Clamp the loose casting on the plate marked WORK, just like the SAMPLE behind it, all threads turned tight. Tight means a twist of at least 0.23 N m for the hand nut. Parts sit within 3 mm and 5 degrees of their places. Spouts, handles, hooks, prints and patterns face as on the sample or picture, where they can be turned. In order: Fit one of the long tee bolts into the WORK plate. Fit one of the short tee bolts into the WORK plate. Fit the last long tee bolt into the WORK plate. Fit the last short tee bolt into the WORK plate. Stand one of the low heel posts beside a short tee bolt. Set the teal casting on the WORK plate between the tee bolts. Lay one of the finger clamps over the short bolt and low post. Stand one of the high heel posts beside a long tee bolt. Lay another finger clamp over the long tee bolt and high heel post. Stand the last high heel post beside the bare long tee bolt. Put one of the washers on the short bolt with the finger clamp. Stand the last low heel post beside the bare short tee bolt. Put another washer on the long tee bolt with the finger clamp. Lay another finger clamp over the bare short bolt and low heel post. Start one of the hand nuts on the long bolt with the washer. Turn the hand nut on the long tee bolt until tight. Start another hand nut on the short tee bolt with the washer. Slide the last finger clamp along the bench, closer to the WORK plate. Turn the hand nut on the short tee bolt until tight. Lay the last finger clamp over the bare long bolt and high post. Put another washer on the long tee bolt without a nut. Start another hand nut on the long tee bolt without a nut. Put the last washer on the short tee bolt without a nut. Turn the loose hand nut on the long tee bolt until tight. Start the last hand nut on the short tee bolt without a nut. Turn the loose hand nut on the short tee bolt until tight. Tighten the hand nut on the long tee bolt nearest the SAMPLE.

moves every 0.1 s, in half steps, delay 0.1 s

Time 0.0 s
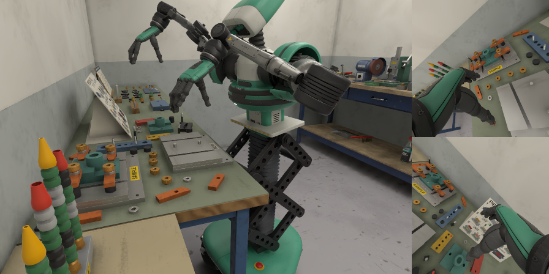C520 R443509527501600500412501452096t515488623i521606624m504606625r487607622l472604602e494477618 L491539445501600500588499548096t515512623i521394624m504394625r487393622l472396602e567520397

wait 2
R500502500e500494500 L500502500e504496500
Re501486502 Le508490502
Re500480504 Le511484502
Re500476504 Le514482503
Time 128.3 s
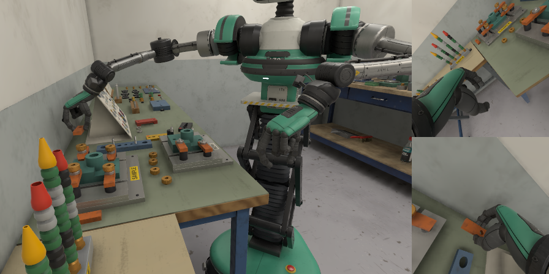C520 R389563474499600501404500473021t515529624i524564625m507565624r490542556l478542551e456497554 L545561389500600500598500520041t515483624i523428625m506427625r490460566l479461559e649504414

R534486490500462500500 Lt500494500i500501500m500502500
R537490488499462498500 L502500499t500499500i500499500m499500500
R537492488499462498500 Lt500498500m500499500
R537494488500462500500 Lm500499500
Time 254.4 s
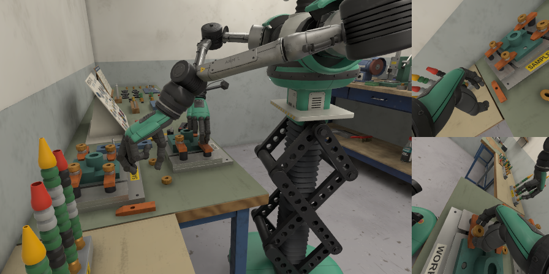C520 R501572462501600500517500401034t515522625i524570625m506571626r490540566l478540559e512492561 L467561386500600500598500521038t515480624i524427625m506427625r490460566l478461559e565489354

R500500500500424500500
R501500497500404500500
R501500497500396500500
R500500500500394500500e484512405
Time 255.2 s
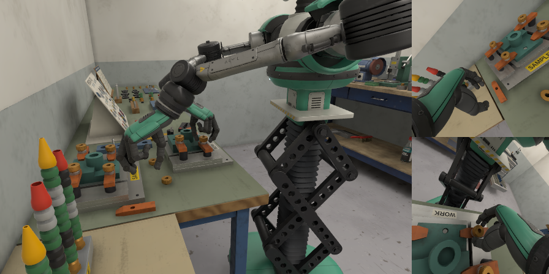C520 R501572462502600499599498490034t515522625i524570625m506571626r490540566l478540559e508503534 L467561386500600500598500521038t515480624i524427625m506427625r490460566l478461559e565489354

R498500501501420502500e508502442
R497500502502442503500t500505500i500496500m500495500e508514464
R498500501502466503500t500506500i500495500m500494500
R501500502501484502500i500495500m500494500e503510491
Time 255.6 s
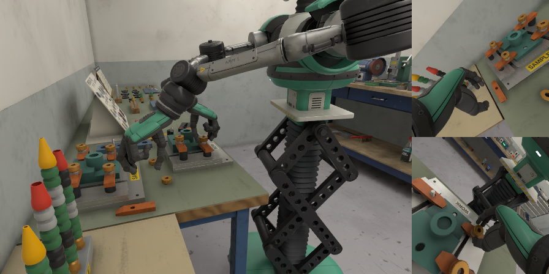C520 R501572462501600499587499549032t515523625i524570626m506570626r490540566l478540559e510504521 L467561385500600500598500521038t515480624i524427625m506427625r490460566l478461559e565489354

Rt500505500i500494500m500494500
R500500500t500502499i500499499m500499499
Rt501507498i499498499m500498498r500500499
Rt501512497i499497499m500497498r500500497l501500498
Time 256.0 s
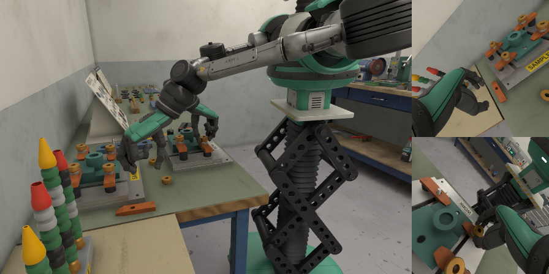C520 R501572462501600499584500555024t515526625i524565625m506565626r490540566l478540559e510505520 L467561386500600500598500521038t515480624i524427625m506427625r490460566l478461559e565489354

R500500500500506500500t501513497i499494499m500494498
R501498502500526500500r500500497l501500497
R503498501500552500500r500500497
R503498501500580500500r500500497l501500498
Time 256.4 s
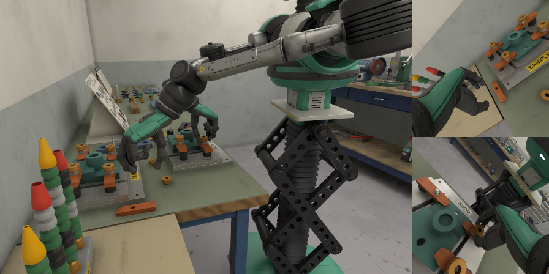C520 R501572462501600499590500543022t514528624i524565626m506565625r490540563l479540557e510507523 L467561385500600500598500521038t515480624i524427625m506427625r490460566l478461559e565489354

R500498500500598500500r500500497l500500498e495514577
R500500500500604500500
R500500500498606501500t502512497r500501497l500500498e506510601
R502498499498608501500
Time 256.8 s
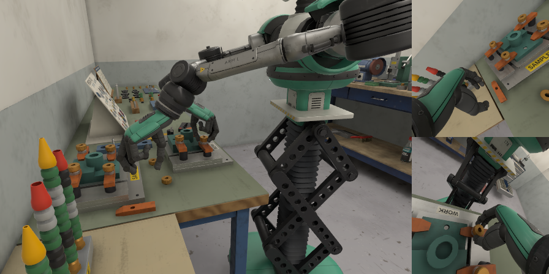C520 R501572462500600501598500482022t514528624i524565626m506565625r490540560l479540554e509509536 L467561386500600500598500521038t515480624i524427625m506427625r490460566l478461559e565489354

R503500501497608499500t503512497r500501498l500501498
R500500500497608499500e522492593
R500500500498604501500
R500500500498594501500r500501499l500501499
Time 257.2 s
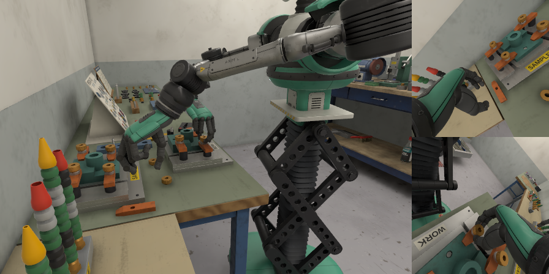C520 R501572462501600501547500411022t514528624i524565626m506565625r490541557l478541552e514508561 L467561386500600500598500521038t515480624i524427625m506427625r490460566l478461559e565489354

R500500500498586501500
R500500500500582500500e513494532
R503500501500580500500i499494498r499501499
R503500501500580500500
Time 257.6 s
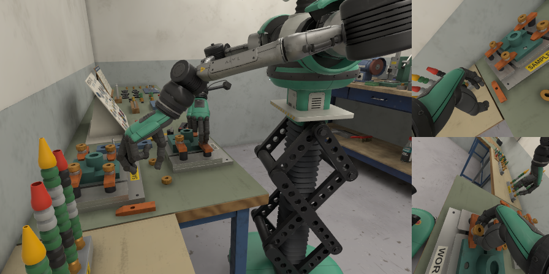C520 R501572462501600501484501401022t515528624i524565626m506565625r490542557l478541551e517507568 L467561386500600500598500521038t515480624i524427625m506427625r490460566l478461559e565489354

R500500500500590500500
R499500498498602501500
R499500498498608501500
R500500500501608502500e492552429
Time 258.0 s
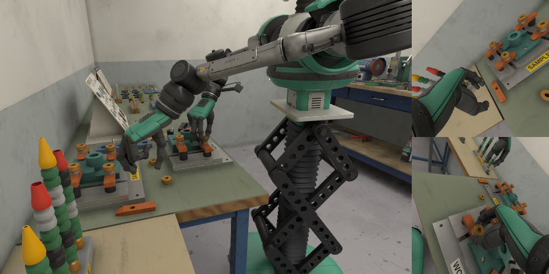C520 R501572462501600499425500434022t514528624i524565625m506565625r490542556l478542551e518517563 L467561386500600500598500521038t515480624i524427625m506427625r490460566l478461559e565489354

R500500500503608501500
R498500501503608501500e496546402
R501500502503598501500
R501498502503584501500e505530419
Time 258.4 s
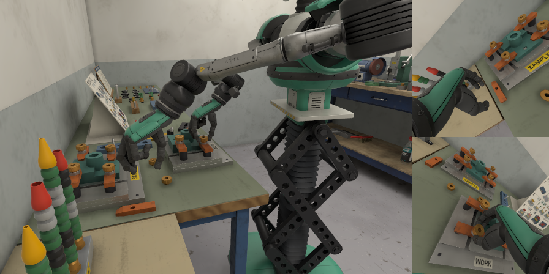C520 R500572462501600499400501507022t514528624i524565625m506565625r490542556l478542551e518527545 L467561386500600500598500521038t515480624i524427625m506427625r490460566l478461559e565489354

R503500501502576499500e479474428
R503500501502566499500e459424436
R501498502503554501500t502508498i499496499m500496499e465420449
R499498503502536499500t501502500i500499500m500499500e483450466
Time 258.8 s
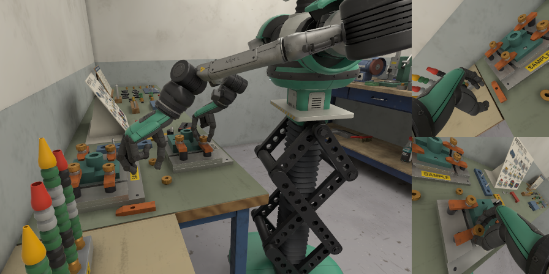C520 R501572462500600498417501556022t514528624i524565625m506565625r490542556l478542551e512517532 L467561386500600500598500521038t515480624i524427625m506427625r490460566l478461559e565489354

R501498502502518499500t500499500i500501500m500501500
R501498502502508499500t500499500i500502500m500501500
R501500502t500499500i500502500m500502500
Rt500498500i500503500m500503500
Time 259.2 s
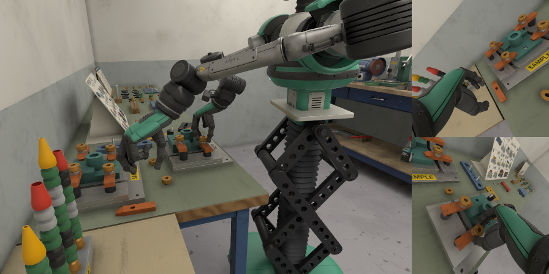C520 R501572463500600499426500567026t514525625i524567625m507566626r490542556l478542551e512515529 L467561386500600500598500521038t515480624i524427625m506427625r490460566l478461559e565489354

Rt500497500i500503500m500504500
hold
Rr500500503l500499501
R500498500500492500500t501500500i500501500r500499504l501498505e492482503
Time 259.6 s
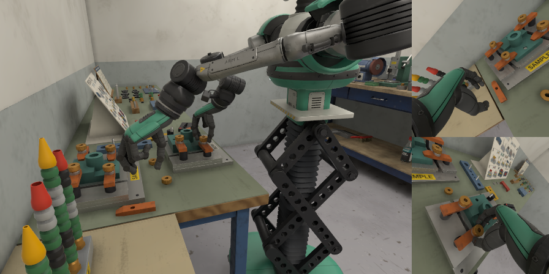C520 R501572463500600500426500567032t514523625i524570625m507570626r490542556l478542551e512515529 L467561386500600500598500521038t515480624i524427625m506427625r490460566l478461559e565489354

R500498500499470498500r501497504l500499504e486458511
R498500501501446497500r500499505e485448531
R498500501501420497500l500500502
R500500500500402500500r500500504
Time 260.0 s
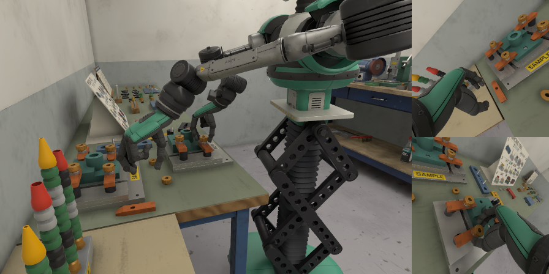C520 R501572462501600500409501542033t515523625i524571625m507571626r490540562l478540555e509505536 L467561385500600500598500521038t515480624i524427625m506427625r490460566l478461559e565489354

R500498500498396501500r500500502
R502498499499394498500r500500502l501500502
R502498499499394498500e514460584
R500500500497394499500r500500501
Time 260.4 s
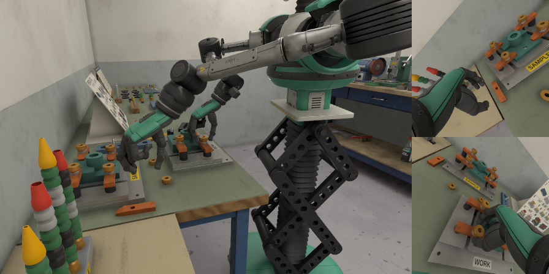C520 R501572462502600501406502466033t515523625i524571625m507571626r490540565l478540558e510497554 L467561386500600500598500521038t515480624i524427625m506427625r490460566l478461559e565489354

R501500502499394498500l500500501e516450558
R501498502499404498500l500499501
R499496498497428499500e503442505
R496498498497448499500
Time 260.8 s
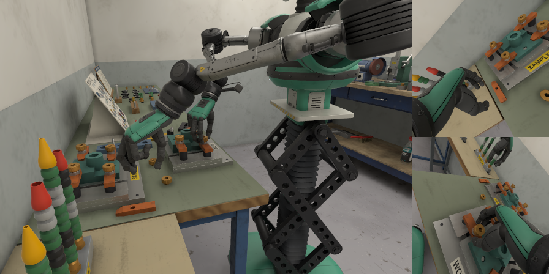C520 R501572462501600501453501412033t515523625i524571625m507571626r490540566l478539559e512485561 L467561386500600500598500521038t515480624i524427625m506427625r490460566l478461559e565489354

R499500498499456498500
R500498500500458500500
R498498501498460501500e500486488
R497498499500458500500e499536517
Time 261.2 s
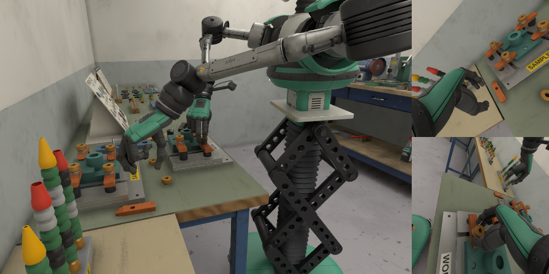C520 R501572462501600500485500401033t515523625i524571625m507571626r490540566l478539559e512477557 L467561385500600500598500521038t515480624i524427625m506427625r490460566l478461559e565489354

R500500500500454500500e501576531
R501504502499452498500e503590527
R498498501499452498500e504576514
R501498502500436500500
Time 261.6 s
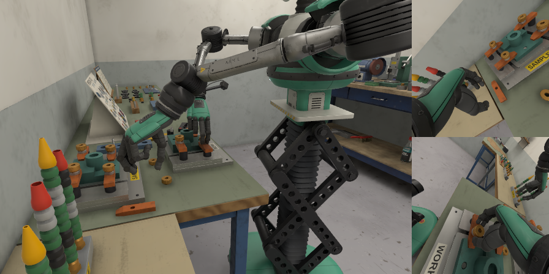C520 R500572462501600500518499402033t515523625i524571625m507571626r490540566l478539559e512494561 L467561386500600500598500521038t515480624i524427625m506427625r490460566l478461559e565489354

R503502501500414500500
R501500497498400501500
R499500498498396501500e483522415
R500500500500394500500
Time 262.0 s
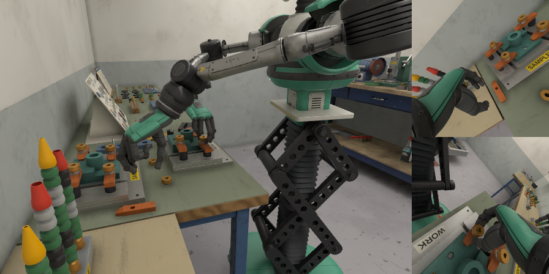C520 R501572462501600499567499425033t515523625i524571625m507571626r490540566l478539559e510502553 L467561386500600500598500521038t515480624i524427625m506427625r490460566l478461559e565489354

R500500500501394502500e490500397
R501500502501394502500
R501500502501394502500e502488404
R500500500501406502500e507496422
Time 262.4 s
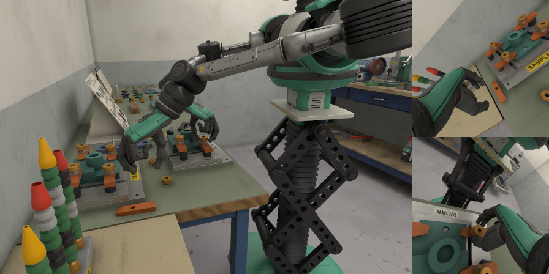C520 R501572462502600498600498495033t515523625i524571625m507571626r490540566l478539559e508503533 L467561386500600500598500521038t515480624i524427625m506427625r490460566l478461559e565489354

R497500499502428503500t500501500i500499500m500499500e510510449
R498500501502454503500t500506500i500495500m500494500e508518471
R499500503502474503500
Rt500506500i500495500m500494500
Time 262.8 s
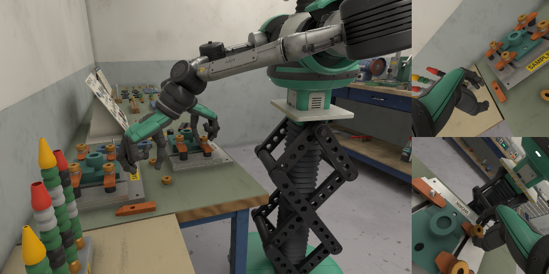C520 R501572462502600499587499549027t515526625i524568625m507567626r490540566l478539559e510505521 L467561385500600500598500521038t515480624i524427625m506427625r490460566l478461559e565489354

R500500500501496502500t500500499i500494500
Rt501508498i499496499m500496498
Rt502523493i498491497m499490496r500500498l501501498
Rt504536486i497486495m499485493r500500497
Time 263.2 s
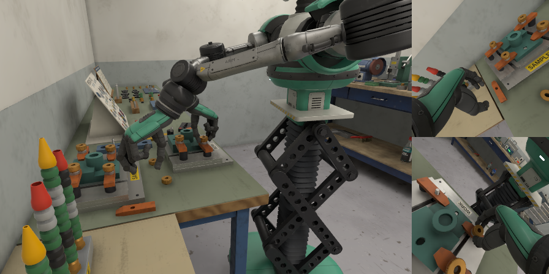C520 R501572462501600499585499552024t515526625i524564626m507564626r490540566l478539559e510505520 L467561386500600500598500521038t515480624i524427625m506427625r490460566l478461559e565489354

Rt504537484i497483494m499483492l501500497
Rt504536484i498482493m499482492r500500497l500500498
R500498500500502500500r500500497l500500498
R501498502500516500500r500500497l500500498
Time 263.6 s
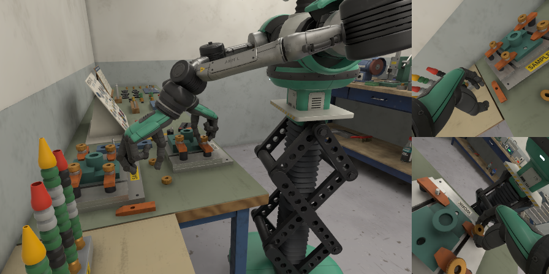C520 R501572462501600500585499552020t515529624i524565625m506564625r490540562l479540556e510505520 L467561386500600500598500521038t515480624i524427625m506427625r490460566l478461559e565489354

R501498502500538500500r500500497l501501498
R501498502500564500500
R501500502500588500500r500501497l500501498
R500498500500598500500
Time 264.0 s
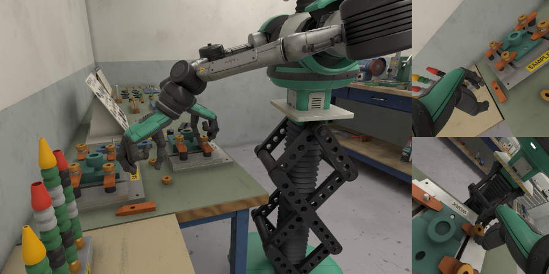C520 R501572462501600500598499519019t514530624i525565625m505563625r490540559l479541554e509508529 L467561385500600500598500521038t515480624i524427625m506427625r490460566l478461559e565489354

R500498500500602500500e503512593
R500498500498602501500i496482493r500501499l500501498
R502498499498602501500
R502498499498602501500e519498592
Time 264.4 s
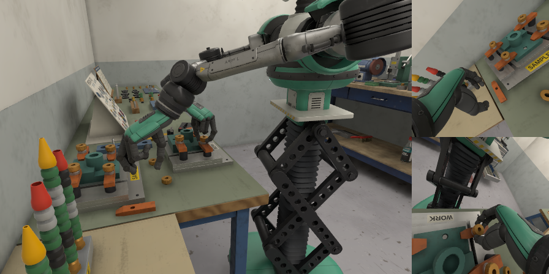C520 R501572462501600500584500446019t513529624i525564625m505563625r490541557l478541551e511511549 L467561386500600500598500521038t515480624i524427625m506427625r490460566l478461559e565489354

R499498498499602498500t507535484r499501499
R499498498499598498500
R501498497498590501500e515472552
R501498497498584501500e513480539
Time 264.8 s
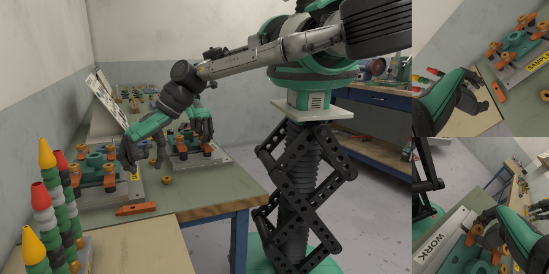C520 R500572463501600500526500403019t514529624i526564625m505563625r490542556l478542551e515507564 L467561386500600500598500521038t515480624i524427625m506427625r490460566l478461559e565489354

R501500497500582500500
R501500497500580500500
R500500496500586500500
R498498497500594500500
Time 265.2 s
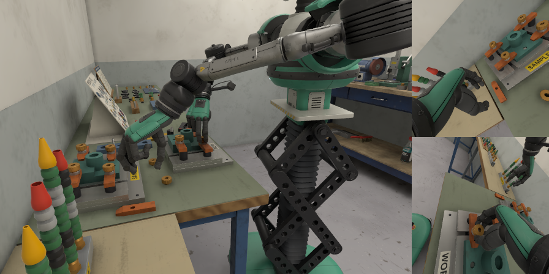C520 R501572463501600500467500406019t511529624i525563625m505563625r490542556l478542551e517508568 L467561386500600500598500521038t515480624i524427625m506427625r490460566l478461559e565489354

R496498498500590500500t511536484m500484492r500501500
R496498498501582502500
R494498499501570502500t514536484i495484494
R494498499501556502500
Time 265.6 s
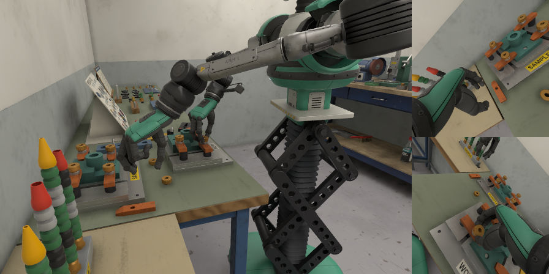C520 R501572462501600499418501443019t509529624i525562624m505563625r490543556l478542551e518518562 L467561386500600500598500521038t515480624i524427625m506427625r490460566l478461559e565489354

R494498499503540501500
R494498499503526501500t515537484
R496498500500516500500
R496498498500514500500
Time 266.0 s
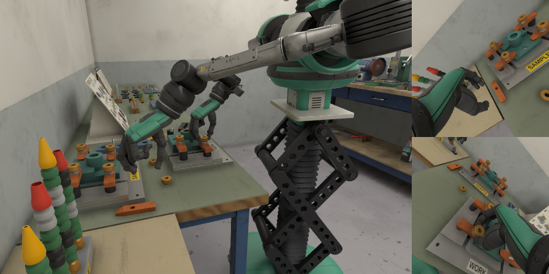C520 R501572462501600499407501464020t509528624i523563625m505563625r490543556l478542551e518521558 L467561386500600500598500521038t515480624i524427625m506427625r490460566l478461559e565489354

R496498498503514501500e494500483
R498498497503512501500
R498498497502512499500t516537483i498482493m501487494
R498498497502512499500
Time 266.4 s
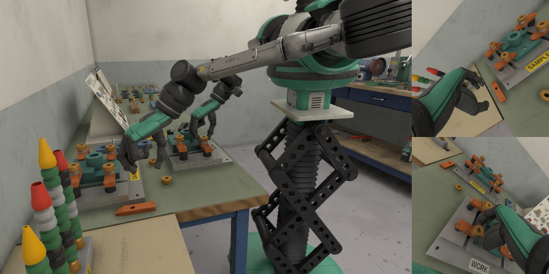C520 R501572463501600499404500473019t510529624i523563625m505561624r490543556l478542551e517521555 L467561386500600500598500521038t515480624i524427625m506427625r490460566l478461559e565489354

R498498497502510499500
R498498494502510499500
R498498494502510499500t517538483i496482493
R498498494501510502500
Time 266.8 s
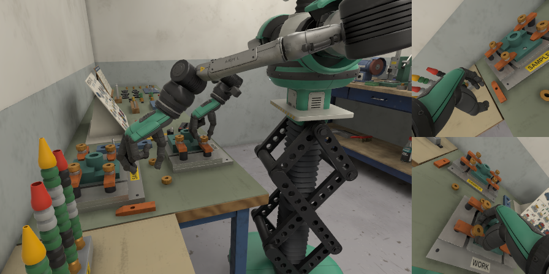C520 R500572463501600499402501480019t510529624i524563625m507561624r490543556l478542551e517522554 L467561386500600500598500521038t515480624i524427625m506427625r490460566l478461559e565489354

R498498494501510502500
R498498494502508499500t518538482
R498498494502508499500
R500498493500510500500
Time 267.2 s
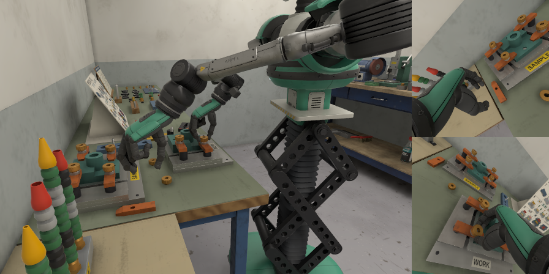C520 R500572463501600499401501485019t510528624i522563625m507560624r490543556l478542551e517523553 L467561386500600500598500521038t515480624i524427625m506427625r490460566l478461559e565489354

R499498491500510500500
R499498491502510499500
R499498491502514499500t519538482m499489495
R499498491500520500500
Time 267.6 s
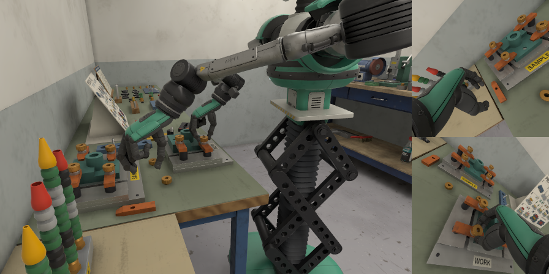C520 R500572464501600500400501492018t511529624i522564625m507560624r490543556l478542551e517524550 L467561386500600500598500521038t515480624i524427625m506427625r490460566l478461559e565489354

R499498491500520500500
R500500496502492499500
Rt508536484i499483494m499490495
hold
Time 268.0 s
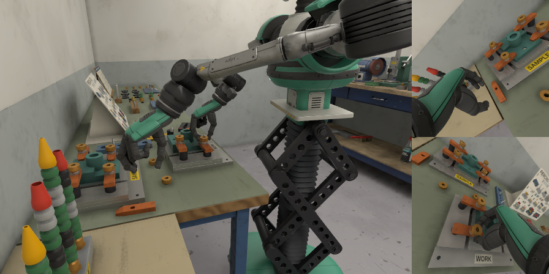C520 R500572465501600500400501494015t514530624i522564625m506555622r490543556l478542551e518524551 L467561386500600500598500521038t515480624i524427625m506427625r490460566l478461559e565489354

R500500488500500500500t504535485m499493497
hold
R501500497t511531486i498481493
Rt513523489i498481493m500492496
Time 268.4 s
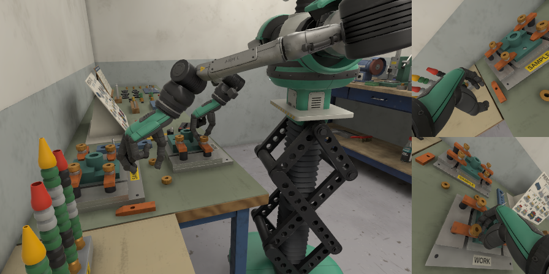C520 R500572465500600500400500494000t505544619i522562625m505553621r490543556l478542551e518524552 L467561386500600500598500521038t515480624i524427625m506427625r490460566l478461559e565489354

Rt513522490m500490496
Ri499483494
Ri499484494m499485493
Rt509517491i498484494m498483492
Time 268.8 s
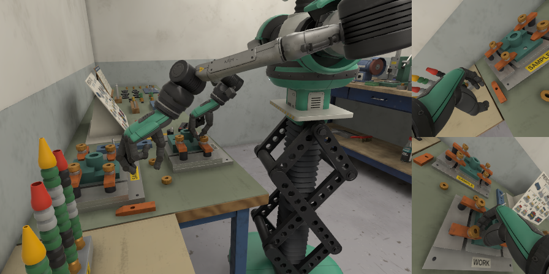C520 R499572465500600499400500495000t509551618i523557624m507557625r490543556l478542551e518524552 L466561386500600500598500521038t515480624i524427625m506427625r490460566l478461559e565489354

Rt509517491
hold
Rt505506497i498489496m504490494r500500501l500500501
Rt501483506i499502499m502512503r500498504l500499503
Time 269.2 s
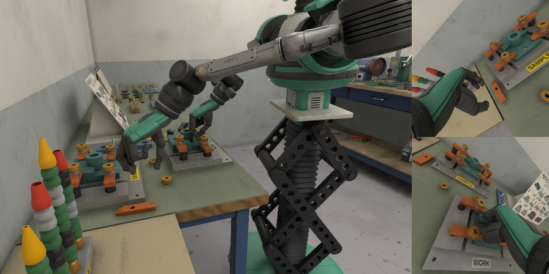C520 R499572465500600499400500495000t515559614i524557625m504544618r490543556l478542551e518524552 L466561386500600500598500521038t515480624i524427625m506427625r490460566l478461559e565489354

Rt500464510i500514501m501526507r500498508l500499505
Rt499463510i500515501r500499504l501498504
Rt499457510i501513501m501520506r500500502l500499503
Rt500452509i500506500m501512501r500500502
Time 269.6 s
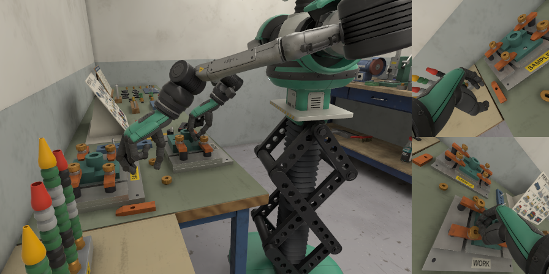C520 R498572465499600499400499495000t516555614i524569626m505564624r490541562l478540555e518524552 L466561386500600500598500521038t515480624i524427625m506427625r490460566l478461559e565489354

Rt501448508l500500502
Rt502443508r500500502
Rt502441507m500501500r500500502l501500502
Rt501443506
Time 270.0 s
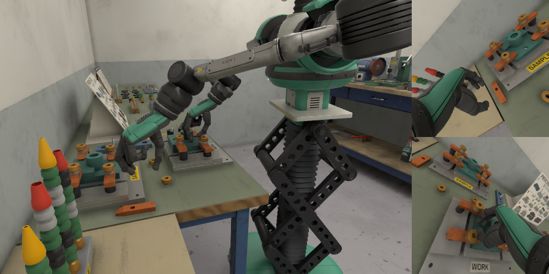C520 R496571465499600499400498495016t514544616i524575626m506575625r490541565l478540558e517524552 L466561386501600500598499521038t515480624i524427625m506427625r490460566l478461559e565489354

R537500491t504443504r500499501
R537486488t506443503l500499501
R527472497
R491452520t504499500i500498500m500499500
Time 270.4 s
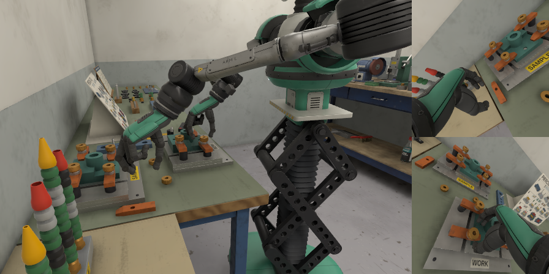C520 R500568463500600499400500493068t516492623i524575626m506575625r490540566l478539559e517523551 L467561386500600500598500521038t515480624i524427625m506427625r490460566l478461559e565489354

R469458551502494499500t498513502m500498500
R455474577501486497500t497518502i500499500l501500500e515464590
R450486592499480498500t498515501e531460606
R452494595500478500500t499513500e545464607
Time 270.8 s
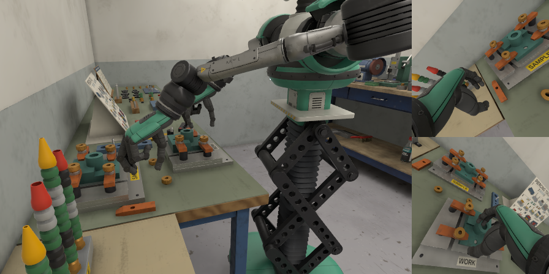C520 R493561476501600500401501487055t516504624i524573626m506573625r490540566l479539560e520516568 L467561385500600500598500521038t515480624i524427625m506427625r490460566l478461559e565489354

R453496593500476500500t499512500
R452498591500476500500t500502500i500499500
R450500592500476500500t500509499i499495499m500495499r500500499l500500499
R448500593500476500500t500503500i499500500m501500500r500500501l500501500
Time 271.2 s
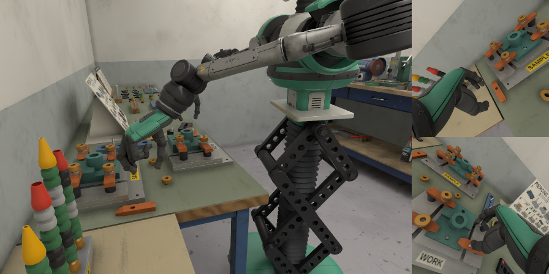C520 R484560493501600500404500471043t515515624i524573626m506573625r490540566l479539559e529511584 L467561386500600500598500521038t515480624i524427625m506427625r490460566l478461559e565489354

R448500593500478500500t500502500i500501500m500501500r500500501l500500501
R450500592500478500500t500502500i500503500l500500501
R452500591500476500500t500502500
R450498592500476500500r500500499e532476524
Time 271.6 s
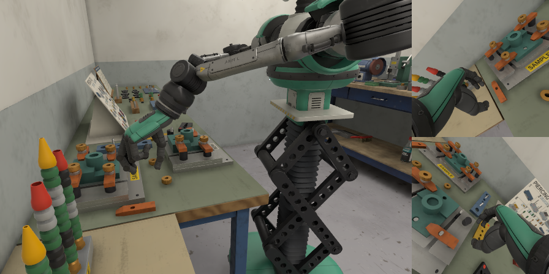C520 R471561516501600500412501453039t515519624i523573625m506573625r490540567l479539560e543504597 L467561386500600500598500521038t515480624i524427625m506427625r490460566l478461559e565489354

R450498592500476500500e523478516
R450500592500476500500
R450502592500474500500
R449500590500474500500
